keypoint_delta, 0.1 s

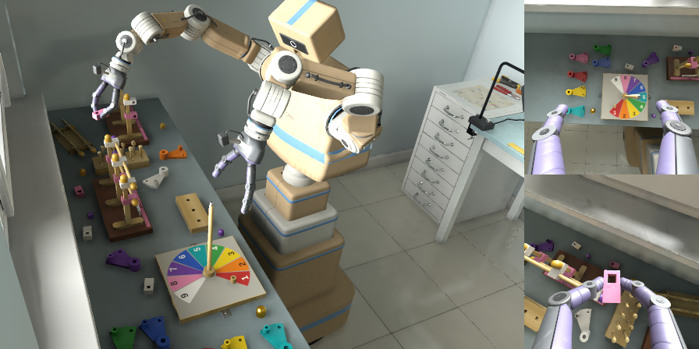R -444 769 1344, -36 83 -42, -76 0 65, 17, tips 0 -17 144, 0 17 145. L -13 689 891, -32 93 -18, -50 0 87, 126, tips 0 75 146, 0 -74 147. Base. Camera 1051, 5 58 81, 100 -9 0

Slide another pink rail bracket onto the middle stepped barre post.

R501499499489501509511501490t500530483i500456470 L501500499500500500501501500 B503476439
